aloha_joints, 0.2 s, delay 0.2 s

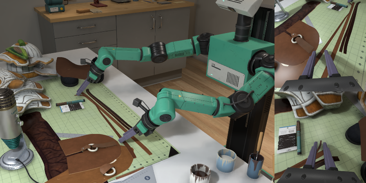R joints 71 33 -31 30 -147 59 12, 706 -420 773, 58 -27 -77, -42 -91 0, 19. L joints 66 15 -46 56 71 -63 149, 689 44 773, 41 -59 -70, -82 -57 0, 29. Torso joints 568. Camera 1110 874 1434, -45 -77 -45, -87 50 0
[1.147, 0.257, -0.809, 0.978, 1.241, -1.103, 2.602, 0.36, 1.246, 0.577, -0.538, 0.527, -2.573, 1.022, 0.201, 0.24, 0.568]

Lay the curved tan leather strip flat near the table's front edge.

[1.149, 0.234, -0.814, 0.931, 1.240, -1.081, 2.578, 0.36, 1.288, 0.577, -0.688, 0.456, -2.468, 0.959, 0.225, 0.24, 0.567]
